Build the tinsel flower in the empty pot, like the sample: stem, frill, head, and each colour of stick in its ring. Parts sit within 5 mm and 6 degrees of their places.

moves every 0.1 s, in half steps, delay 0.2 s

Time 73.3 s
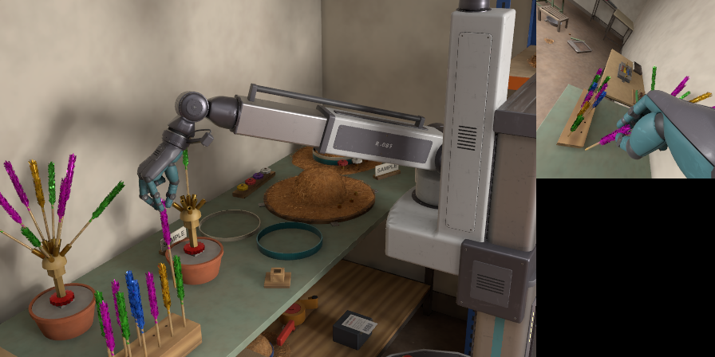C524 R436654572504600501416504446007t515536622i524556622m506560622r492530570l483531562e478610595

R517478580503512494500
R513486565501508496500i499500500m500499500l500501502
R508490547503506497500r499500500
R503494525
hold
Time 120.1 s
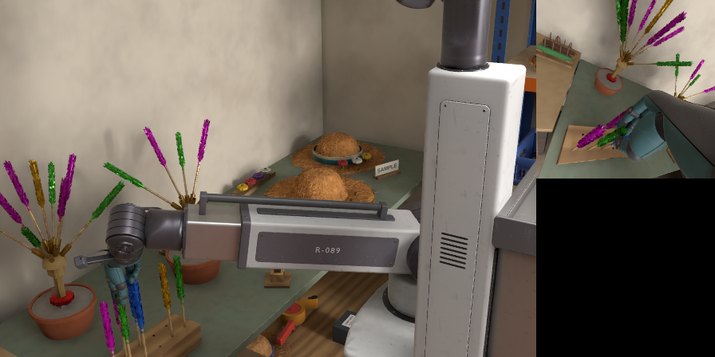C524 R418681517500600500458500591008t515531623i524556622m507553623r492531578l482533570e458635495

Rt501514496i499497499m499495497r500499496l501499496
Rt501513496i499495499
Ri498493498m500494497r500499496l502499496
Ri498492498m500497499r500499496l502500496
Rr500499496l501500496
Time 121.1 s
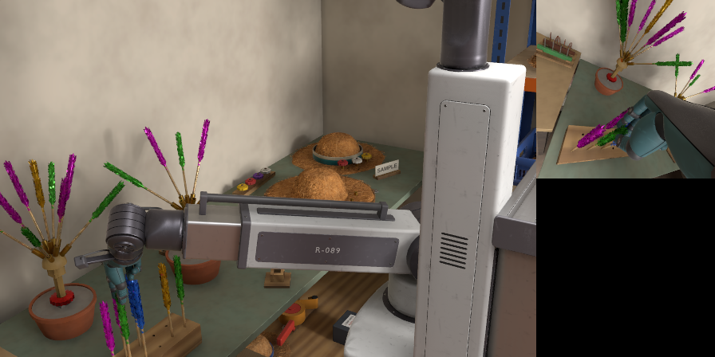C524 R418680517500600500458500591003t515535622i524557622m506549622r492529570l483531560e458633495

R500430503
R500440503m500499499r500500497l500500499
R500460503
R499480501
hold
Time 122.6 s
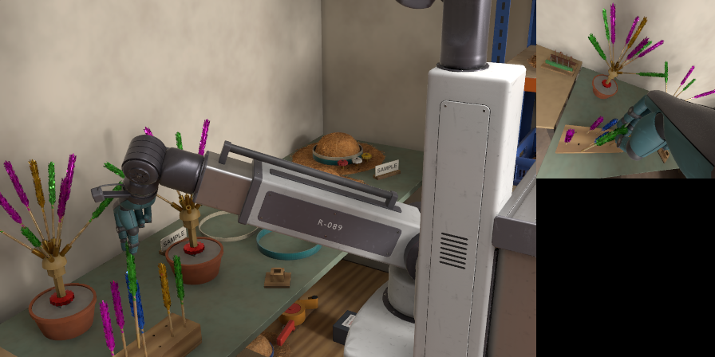C524 R430653525499599483451514586004t514534622i524557622m506550623r492529565l483531557e473609513

R572474589475502500500r500500502
R567478595479508502500t501504499r500500502l501501504
R562480599483514500500
R557484602489520500500
R551486605493526502500l500500502
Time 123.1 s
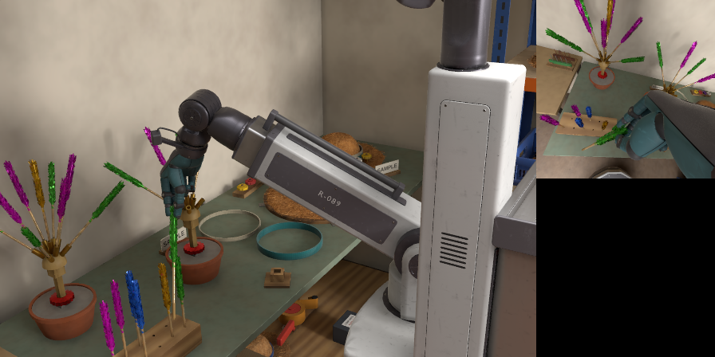C524 R450646546496592460451533581005t514534622i524557622m506550623r492529571l483531563e490604540

R546490608499528504500r500501500
R543490608504530504500
R539492607507532507500l501501502
R536492610510532510500
R536494610512530511500
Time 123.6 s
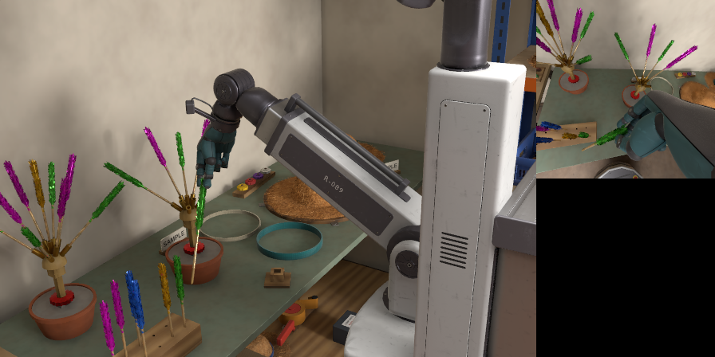C524 R463642576481590460472534590005t514534622i524557622m506550623r492530572l482531565e501602559

R537494608514530511500
R537496608514528514500
R540496608513526515500
R541496607512522517500
R544494607510520518500
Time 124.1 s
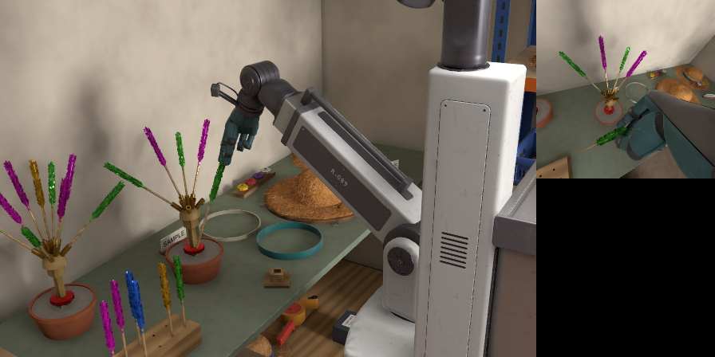C524 R472640601463589474490524597005t515534622i524557622m506550623r492531573l483531565e512603573

R546496605509518520500
R548496605509514520500
R551496605507510521500
R554496602503508523500
R551498591500506523500
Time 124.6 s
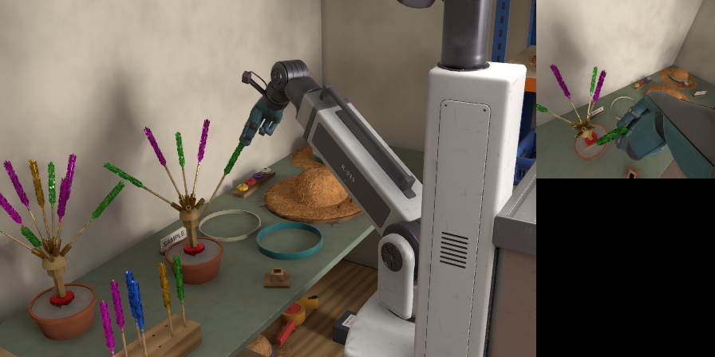C524 R484639628446583487501516599005t515534622i524557622m506550623r492531573l483531565e526606590

R547500576499504521500
R528504546496502516500
R510504521497502511500
R499504504
hold
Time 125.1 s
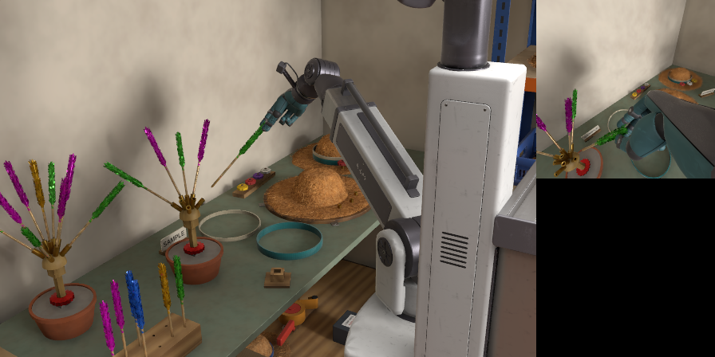C524 R495638647431571488501518598005t515534622i524557622m506550623r492531573l483531565e538610603

hold
hold
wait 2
R497502500
hold
hold
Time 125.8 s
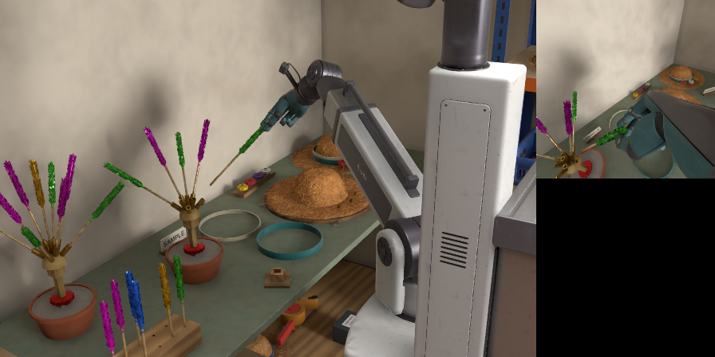C524 R495638647430571488501518598005t515534622i524557622m506550623r492531573l483531565e538610603

hold
R493510485499500499500
R485518469
R481522468
R483520478500498497500
R484518488
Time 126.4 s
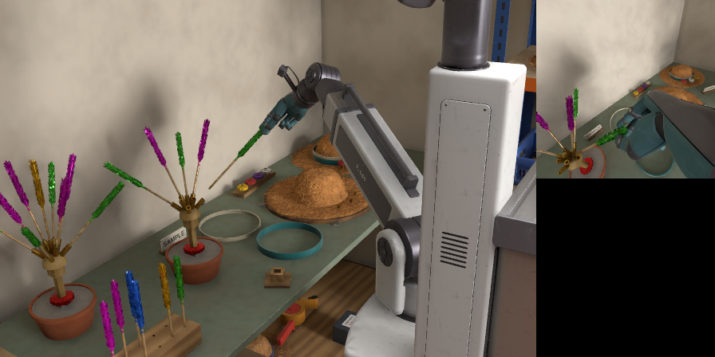C524 R493641643431571488501518598005t515534622i524557622m506550623r492531573l483531565e537613598

R483518495
R477522498
R475526498
R473528496
R474526495
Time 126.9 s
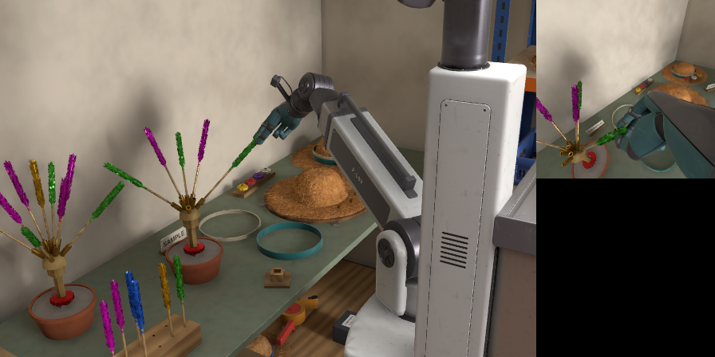C524 R488646640432572487501518598005t515534622i524557622m506550623r492531573l483531565e533617597

R483516497
hold
hold
hold
Rt500502499i500498499r500499500
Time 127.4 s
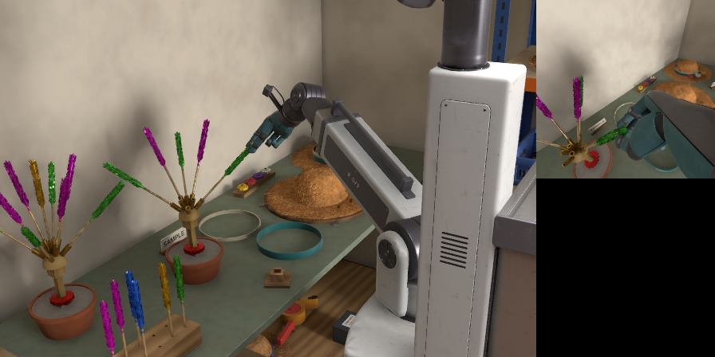C524 R485650639431572487501518598005t515534622i524557622m506550623r492531573l483531565e530620596

Rt500501500i500499500r500499500l500500501
Rt500499500i500501500r500500499l500500499
Rm500501500r500501499l500500499
Rt500499500m500502500l501500500
Rt500498500i500501500m500502500l500500501
Rt500495500i500504501m500505500
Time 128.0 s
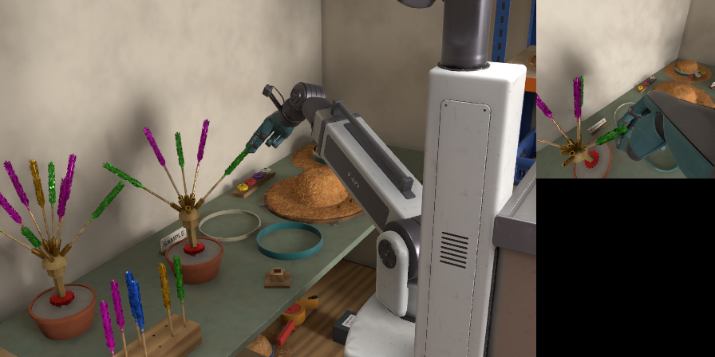C524 R485650639432572487501518598007t514533622i524559622m506551623r492531572l482531565e530620596

Rt501497500m500508500r499500502l500501502
Rt501499500m500509500r499500504l500501504
Rt501502500
Rt500503500i499500500l500501504
Rr500500501l500501502
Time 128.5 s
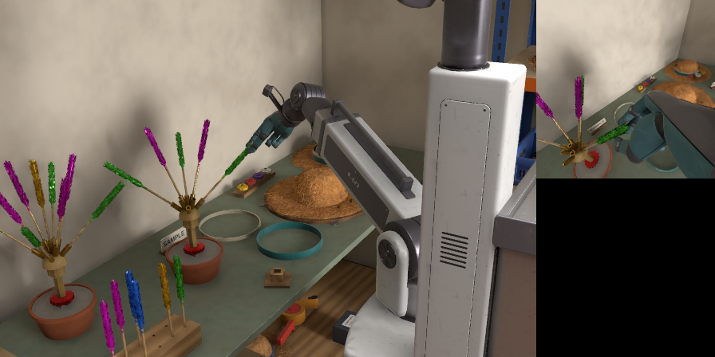C524 R485650639432572487501518598017t515529622i524562623m506560623r491531576l482532567e530620596

R506494503t500499500i500502500m500503500r500500501
R520478505t500496500i500504500m500505500l500500501
R531466505i500504500
R528462500501502499500i500503500
R512466481501502493500l501500501
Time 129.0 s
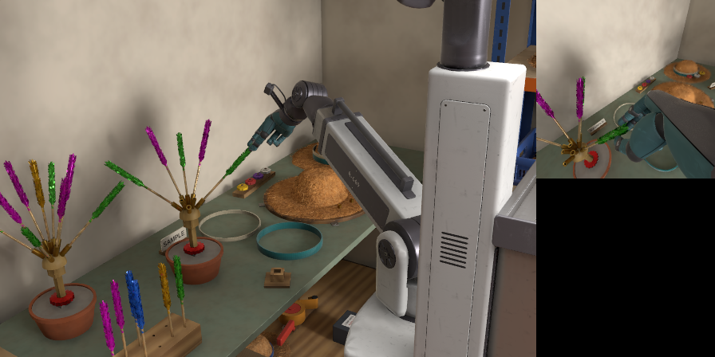C524 R487647639432572487501518598021t515529622i524565623m506565623r491531578l481532570e533617596

R486472454501502484500
R463480428501502479500
R445490413500500475500
R436500408500496475500
R433506408500492475500
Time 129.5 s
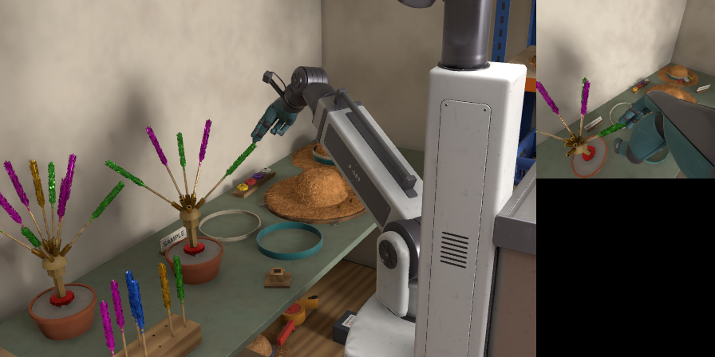C524 R486640628440579490505517598024t515528622i524567623m506567623r491531578l482532570e525608584

R435510409498490476500
R435514412497488477500
R436520411498486479500
R438524409500484480500
R440526409501484482500
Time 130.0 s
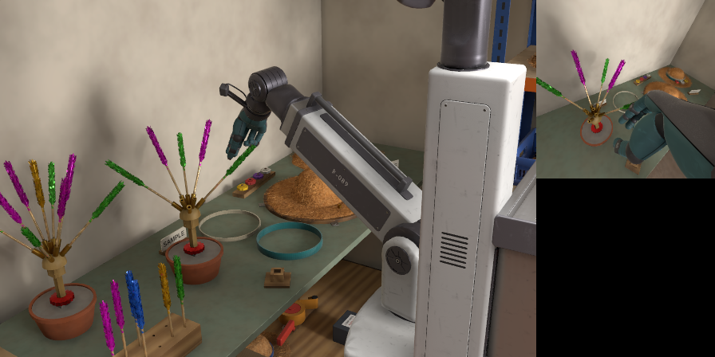C524 R470643604460591486501516599024t515528622i524567623m506567623r491531578l482532571e506606566

R442528410501484482500
R443530409503484483500
R445532408505486486500
R448534408507488487500
R450536407508488486500
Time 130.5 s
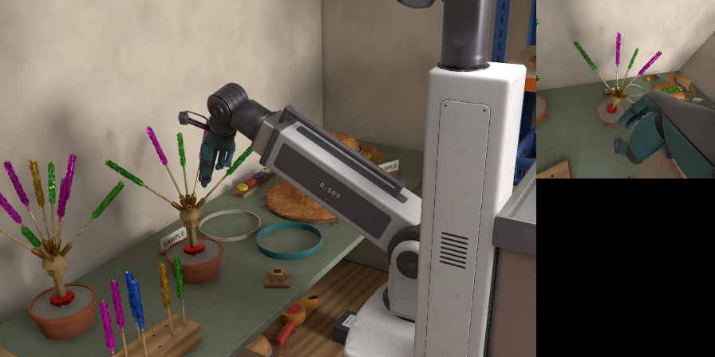C524 R455650579478596484491514599024t515528622i524567623m506567623r491531578l482532571e491610547

R450540407510490487500
R452542409510492487500
R455544412513496487500
R458548417513498487500
R465546433511498488500
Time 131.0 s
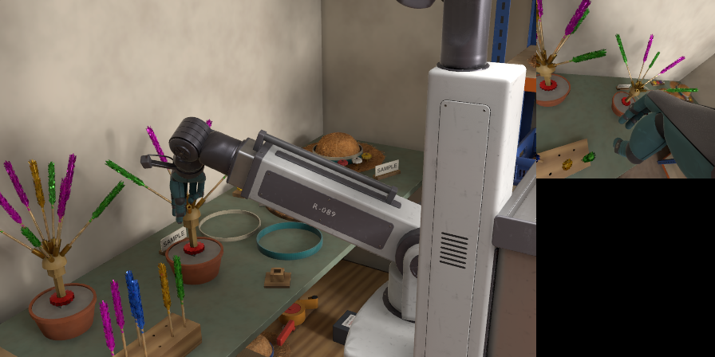C524 R443660555491599492484506598024t515528622i524567623m506567623r491531578l482532571e477619524

R477542458507498490500
R488532480503498494500
R496516496
hold
hold
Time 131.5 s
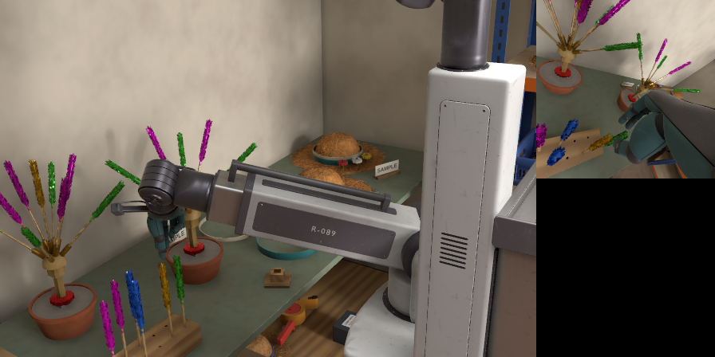C524 R437671542500600501483499598024t515528622i524567623m506567623r491531578l482532571e469627513

hold
hold
R501500504
hold
hold
hold
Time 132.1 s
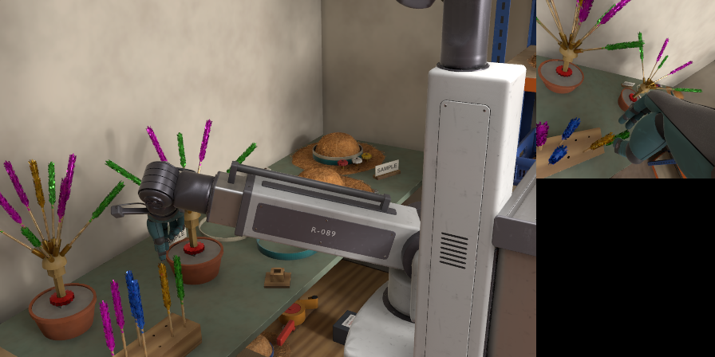C524 R437671542499600500483500598024t515528622i524567623m506567623r491531578l482532571e470627514

R496512501
R493526499
R494536500
R497536503
R500532503
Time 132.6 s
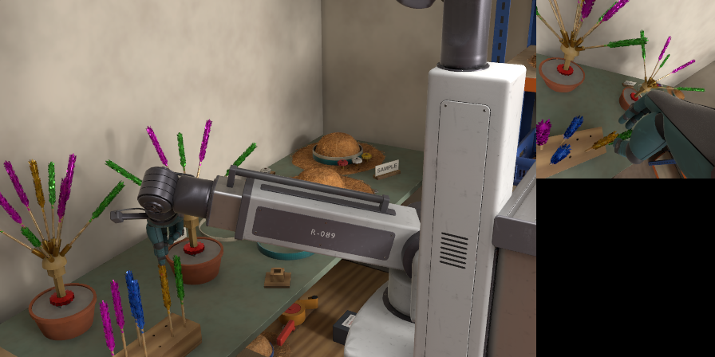C524 R436676542500600500483500598024t515528622i524567623m506567623r491531578l482532571e469631513

R500526503
R499516501
hold
R500500503
Rt500503500i500497500m500498500
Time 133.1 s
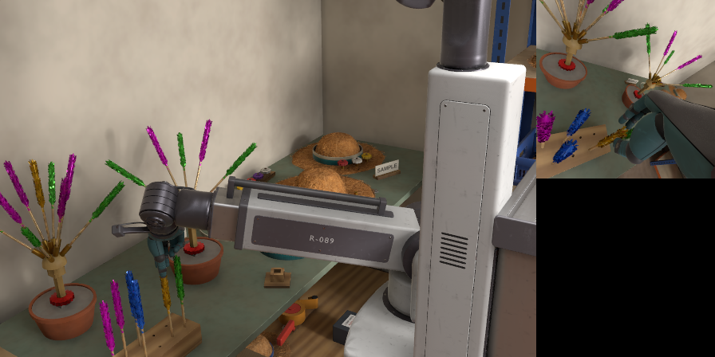C524 R436681542499600500483500598024t515528622i524567623m506567623r491531578l482532571e469635513

Rt500506500i500494500m500495500
Rt500506500i500494499
Rt500506500i500494499m500495500
Rt500505499m500495500
Rt500504500m500495500
Rt500500499i500497500m500497500
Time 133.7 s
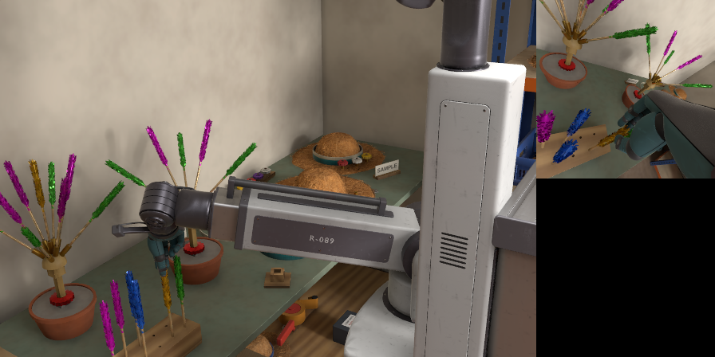C524 R436681542499600500483500598011t515535622i524560622m506561623r491531578l482532571e469635513

Ri500495499m500501500
hold
Ri500495499
Rt500505499i499499500m500496499r500500499
Rt501507498m500495498r500499496l501500497
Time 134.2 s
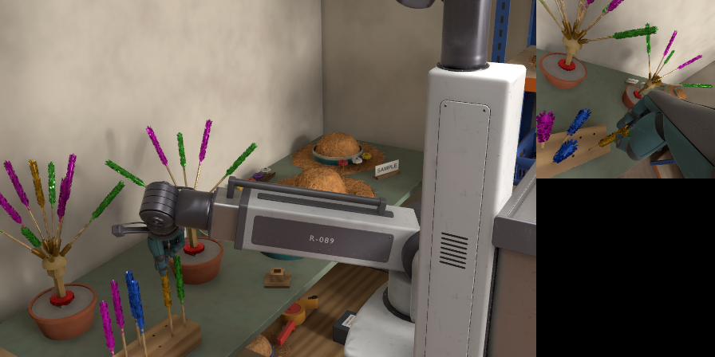C524 R436681542499600500483500598009t515534622i524555621m506560623r491531578l482532571e469635513

Rt501505499i499500500m500496499l501499496
Rt500505499i500498500m500496499r500499496
Rt500506498i500497499r500499496l501499496
Rm499495498r500499496l502500496
Rr500499496l502500496
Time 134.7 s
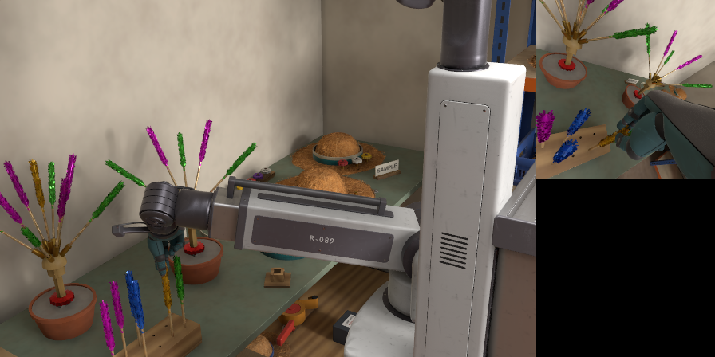C524 R436681542499600500483500598006t515536622i524554621m507559623r492530574l482531566e469635513

R500498503r500499496l501500497
R500480503
R500458503t500506498r500499496l500500498
R500438503
R500430503
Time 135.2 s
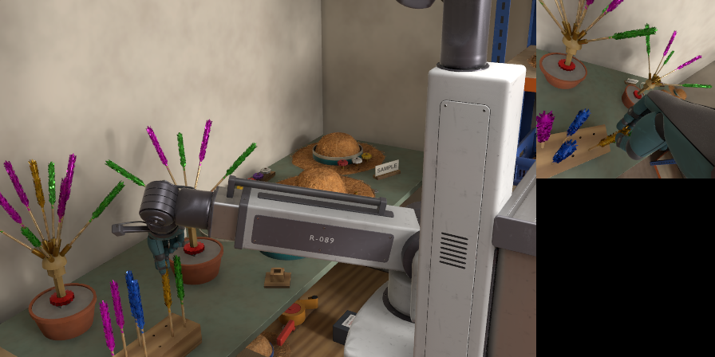C524 R436677542499600500483500598005t515536622i524554621m506559623r492529569l483531561e469632513

R500440503t500507498r500500497
R500456503t500508497l501500499
R500478503t500509497i499497499m500494498r500500497
Rt499506498i499499500m500496498l501500499
Rr500501498
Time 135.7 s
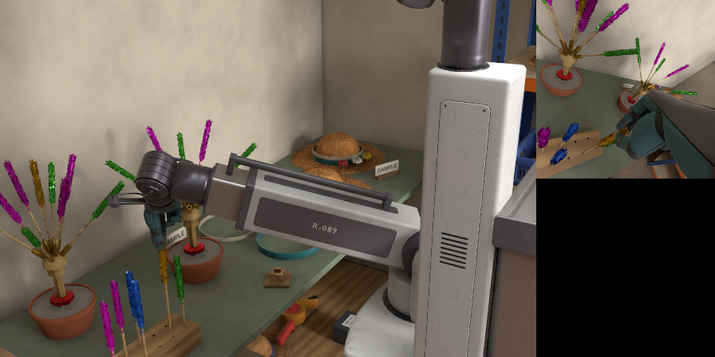C524 R436664542499600500483500598005t515536621i524554621m506559623r492528567l483531559e468621513

Rt499505498l500500501
R499496504t499504498
R499474513500502500500t499503499i500499500r499501500l500500503
R498452525499504501500t499503499m501497499r499500501l501500504
R495434551497508503500r500500502
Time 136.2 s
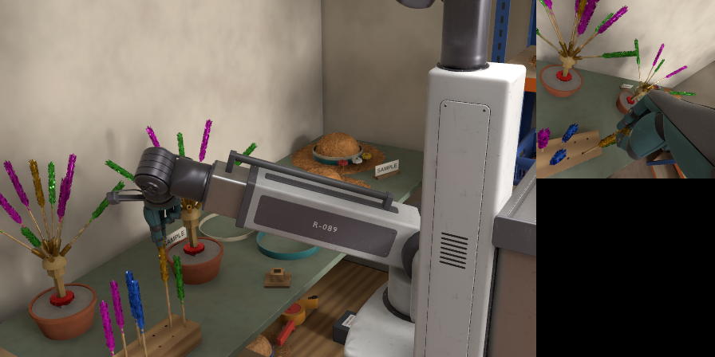C524 R436663542499600500483500598006t514536621i523554621m506559623r492529566l483531558e468619514

R494426572497512503500r500500502l501500503
R496424591497514503500t500503499l501501503
R499430596499516501500i500501500r500500501l500501503
R502436599500516500500
R506440600500514500500r500500501l500500502
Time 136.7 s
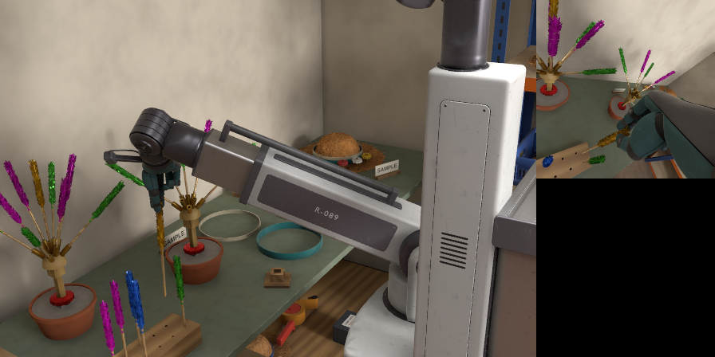C524 R435645558497600498492502600006t514535621i523554621m507560623r492529570l483531562e464603529

R510440602501514499500t500502500l501500502
R516442602503514494500
R519442599504512493500
R521440599503512494500l500500502
R523438597503512494500
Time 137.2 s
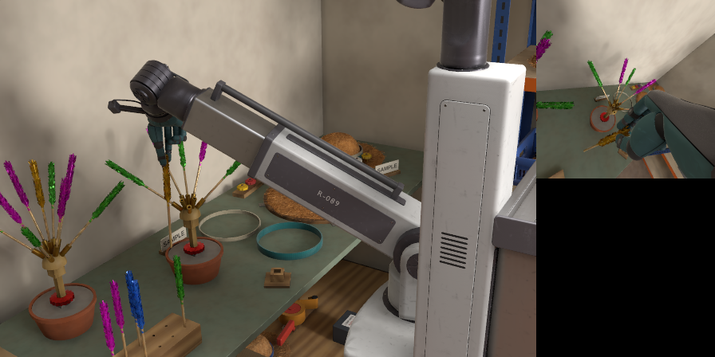C524 R438629584499600498505502600007t514535622i523555621m507559623r492529572l483531564e461589551

R521438596503512494500
R520438597503512494500
R516440599501514496500
R511446595501514496500t501503499m499498499r499501500l501501501
R504458585501514499500
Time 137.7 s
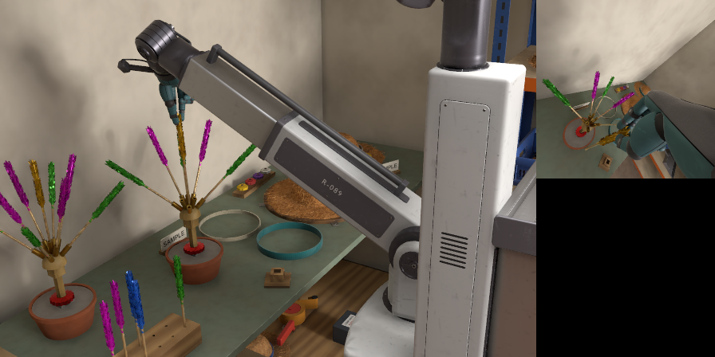C524 R444613609504600499516500599008t514535622i523555621m507559623r492530572l482531565e459574572

R498480562501510499500
R494498541500508500500
R493504521
R497502509
R501500501503500500500
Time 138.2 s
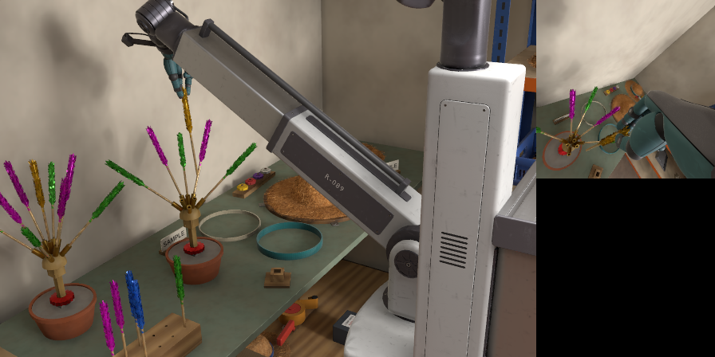C524 R444606625505600498525500597007t515535622i523555621m506559623r492530573l482531566e455568586

R500500500
hold
hold
hold
hold
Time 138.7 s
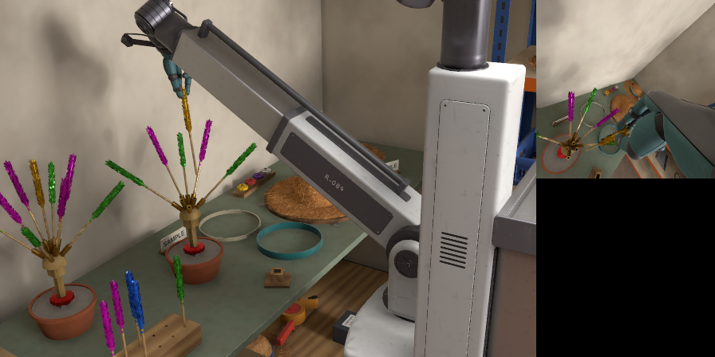C524 R444606625505600500526499597007t515535622i523555621m506559623r492530573l482531566e455569585

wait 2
R490518510499500501500
R479536522497500503500
R472552532496500501500
R469556534497500503500
R475548526497500503500
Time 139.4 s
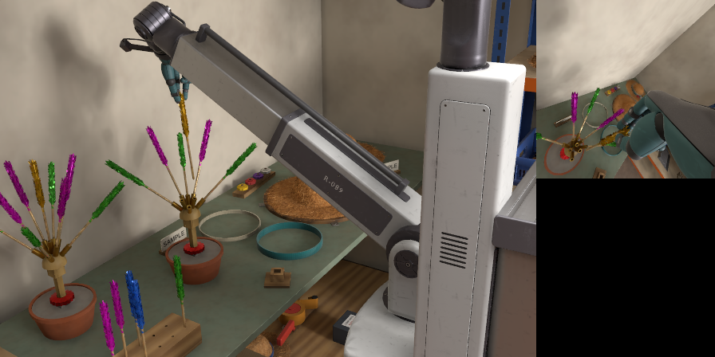C524 R440612629504600498526501597007t515535622i523555621m506559623r492530573l482531566e452574589

R486536514
R494528506
R499526501
R501528501
R501534501
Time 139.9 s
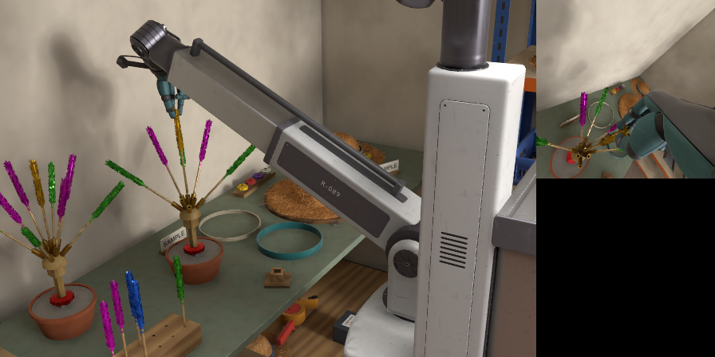C524 R437622632503600497526502597007t515535622i523555621m506559623r492530573l482531566e449582593

R500538500
R501536499
R500522500
hold
hold
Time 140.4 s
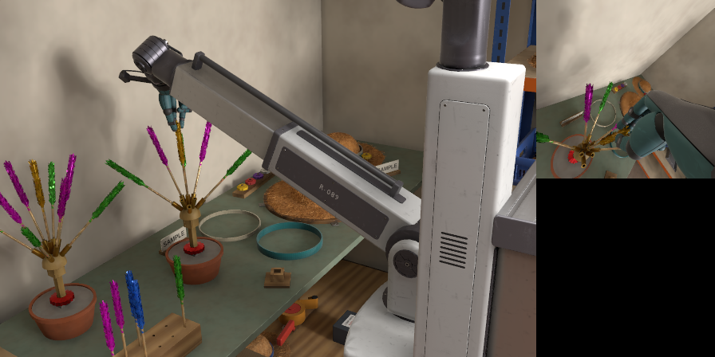C524 R437630632503600497526502597007t515535622i523555621m506559623r492530573l482531566e450589592

hold
hold
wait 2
Rt499502499m500499500
Rt500501500l501500500
Rt500499500m500501500r500501500l499500500
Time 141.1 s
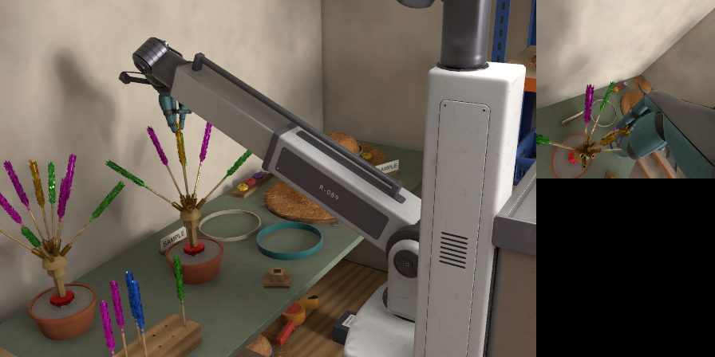C524 R437630632503600497526502597007t515535622i523555621m506559623r492530573l482531566e450589592

Ri500501500r500500501l500500501
Rt500499500m500501500r500499500l501500500
R501500501t500499500i500502501m500501500r500499500l501500500
Rt500497500i500503501m500503500r500500499
hold
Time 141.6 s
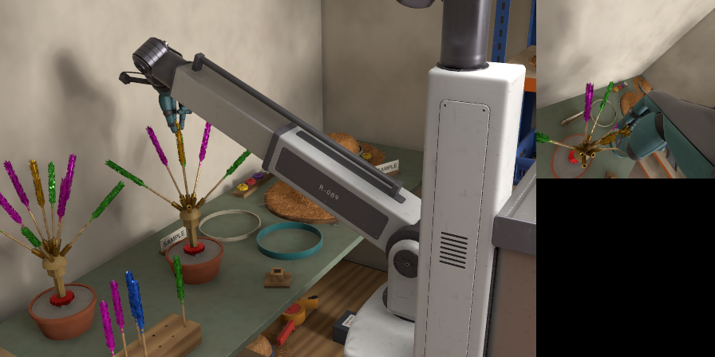C524 R437630632503600497526502597010t515534622i523556621m506561623r492530574l482531566e450589592

Rt500499500i500505501m500501500r500501502l500501502
Rt500501500r500501503
Rl500501502
R499482501t500497500i500505501m500503500r500500502l500501502
R497460503t500496500i500505500m500505500r500500502l500500503
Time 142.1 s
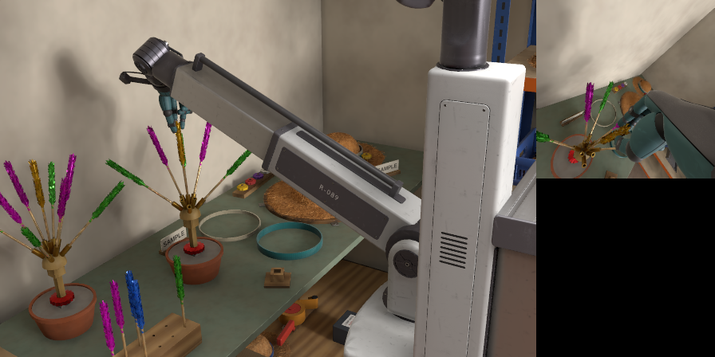C524 R437630632503600497526502597015t515532622i523562623m506562623r492531576l482532567e450589592

R497452497499498501500
R496460487499496501500i500502500
R489482459500492500500
R483504431501486501500
R482526410501482501500
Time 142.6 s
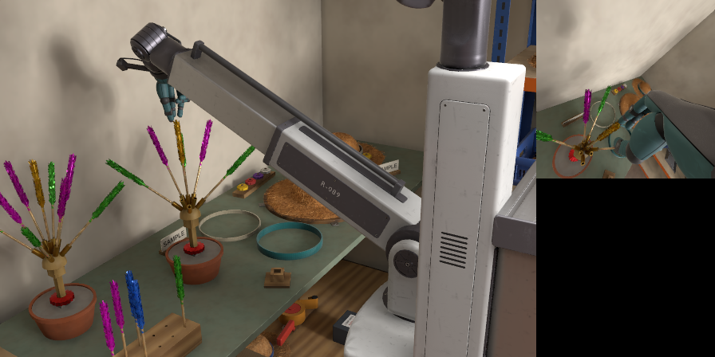C524 R435621628503600496523503597024t515529622i523567623m506567623r492531578l482532570e449581589

R480540403500482500500
R479546401500482500500
R480548403499482501500
R480548403499482501500
R479550404499482501500
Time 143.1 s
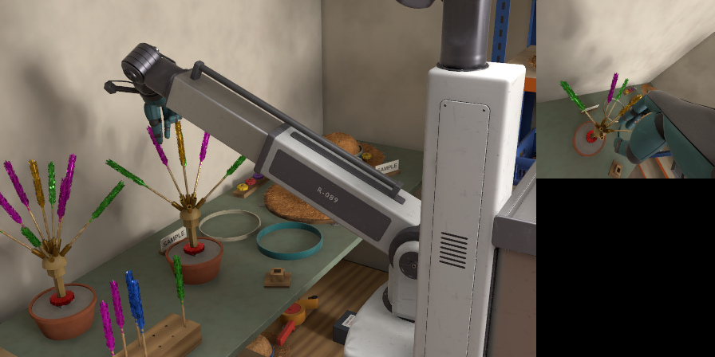C524 R430631603502600498507502600024t515528622i523567623m506567623r492531578l482532570e451591565

R479550404499482501500
R480548403499482501500
R480546403499482501500
R480544403499484501500
R479542401499484501500
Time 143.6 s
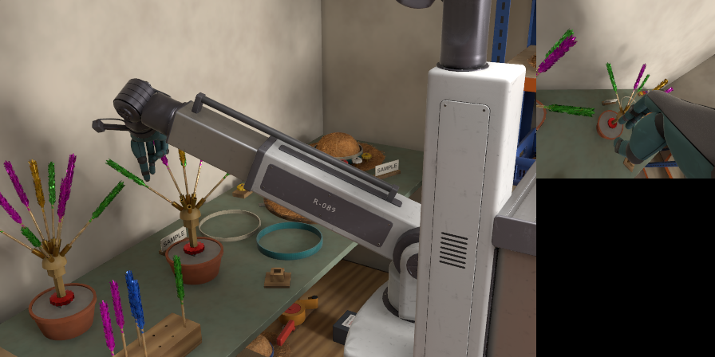C524 R424644577502600499490501600024t515528622i523567623m506567623r492531578l482532570e452603543

R479542401499482501500
R479542401499482501500
R479540401499482501500
R479544401499482501500
R480546403499482501500
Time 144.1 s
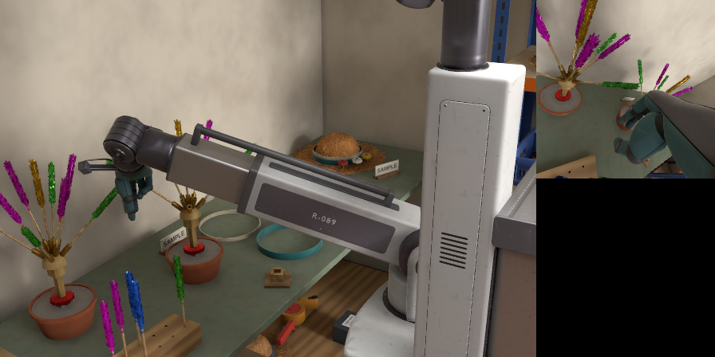C524 R419655550501600499475501597024t515528622i523567623m506567623r492531578l482532570e452612521

R482548410499482501500
R483550420499482501500
R488548441500484500500
R494540466500488500500
R496524487
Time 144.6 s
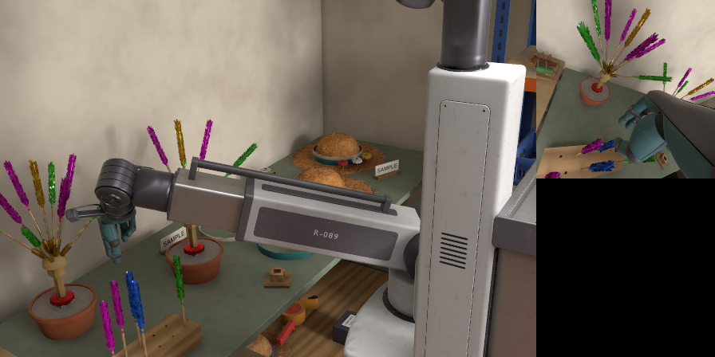C524 R414668528500600500460500592024t515528622i523567623m506567623r492531578l482532570e453623504

R499510499
hold
hold
hold
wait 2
R500498506
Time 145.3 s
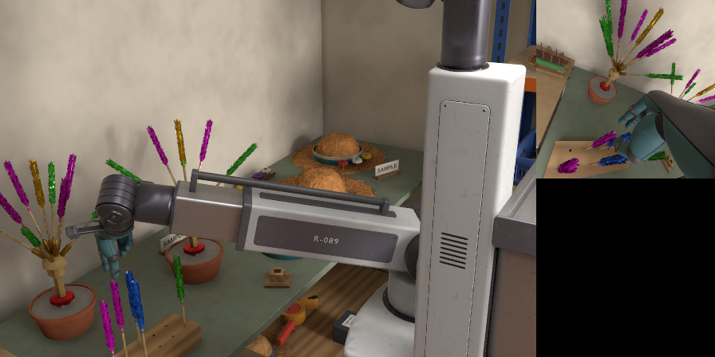C524 R414671526500600500458500591024t515528622i523567623m506567623r492531578l482532570e453626503

hold
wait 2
R497514503
R494528503
R496536504
R499538504
